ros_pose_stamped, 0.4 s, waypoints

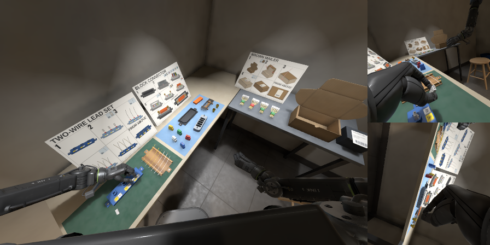R 373 -329 80, 85 -26 -46, 32 94 6, 0, tips 13 33 104, 14 43 105, 5 37 61, -8 34 54, -18 33 49. L 318 212 79, -23 -56 -80, -60 72 -34, 2, tips 13 -28 105, 13 -49 105, 5 -37 61, -8 -34 54, -18 -33 49. Base. Camera 128 -8 695, 63 -7 -77, -11 -99 0
right_pose: {position: {x: 0.3730, y: -0.3288, z: 0.0795}, orientation: {x: 0.155, y: 0.840, z: -0.062, w: 0.516}}
right_gripper: {position: 0.0000}
right_thumb: {thumb_x: 0.0125, thumb_y: 0.0327, thumb_z: 0.1044}
right_index: {index_x: 0.0140, index_y: 0.0428, index_z: 0.1052}
right_middle: {middle_x: 0.0053, middle_y: 0.0368, middle_z: 0.0608}
right_ring: {ring_x: -0.0081, ring_y: 0.0337, ring_z: 0.0538}
right_little: {little_x: -0.0180, little_y: 0.0329, little_z: 0.0491}
left_pose: {position: {x: 0.3182, y: 0.2123, z: 0.0785}, orientation: {x: 0.277, y: -0.907, z: 0.246, w: 0.200}}
left_gripper: {position: 0.0023}
left_thumb: {thumb_x: 0.0127, thumb_y: -0.0281, thumb_z: 0.1047}
left_index: {index_x: 0.0132, index_y: -0.0491, index_z: 0.1052}
left_middle: {middle_x: 0.0051, middle_y: -0.0368, middle_z: 0.0612}
left_ring: {ring_x: -0.0083, ring_y: -0.0342, ring_z: 0.0544}
left_little: {little_x: -0.0176, little_y: -0.0330, little_z: 0.0490}
base: {forward: 0.0000, left: 0.0000, turn_left: 0.000}

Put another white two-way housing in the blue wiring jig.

right_pose: {position: {x: 0.3731, y: -0.3286, z: 0.0796}, orientation: {x: 0.155, y: 0.841, z: -0.062, w: 0.515}}
right_thumb: {thumb_x: 0.0127, thumb_y: 0.0336, thumb_z: 0.1044}
right_index: {index_x: 0.0141, index_y: 0.0406, index_z: 0.1044}
right_middle: {middle_x: 0.0052, middle_y: 0.0368, middle_z: 0.0614}
right_ring: {ring_x: -0.0081, ring_y: 0.0338, ring_z: 0.0536}
right_little: {little_x: -0.0172, little_y: 0.0330, little_z: 0.0496}
left_pose: {position: {x: 0.2822, y: 0.3071, z: 0.0669}, orientation: {x: 0.352, y: -0.827, z: 0.173, w: 0.403}}
left_gripper: {position: 0.0000}
left_thumb: {thumb_x: 0.0126, thumb_y: -0.0293, thumb_z: 0.1035}
left_index: {index_x: 0.0130, index_y: -0.0479, index_z: 0.1048}
left_middle: {middle_x: 0.0050, middle_y: -0.0364, middle_z: 0.0613}
left_little: {little_x: -0.0177, little_y: -0.0331, little_z: 0.0496}
base: {forward: 0.0001, left: 0.0000, turn_left: 0.000}
